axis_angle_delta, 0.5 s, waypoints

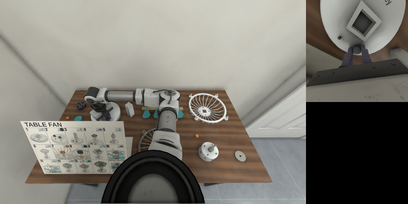R 630 285 43, 0 0 -100, 77 -64 0, 25. Base. Head 0 52. Camera 245 0 698, 62 0 -78, 0 -100 0

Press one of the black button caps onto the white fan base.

position: 0.0 0.1 -0.1; rotation: -0.65 0.75 -0.13 0.1; gripper: 3.6
base: 0.0 0.0 0.0
head: -0.1 -0.1
